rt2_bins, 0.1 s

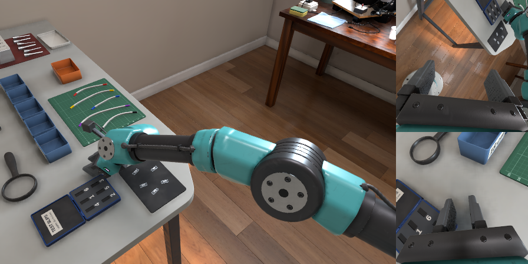R 946 22 26, 63 47 -62, 60 -80 0, 27. L 488 203 251, 54 -15 -83, 36 -85 39, 94. Camera 397 194 643, 49 -53 -69, -72 -69 2

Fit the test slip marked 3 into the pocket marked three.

0 122 128 129 128 128 128 182 128 128 128 128 128 128 0
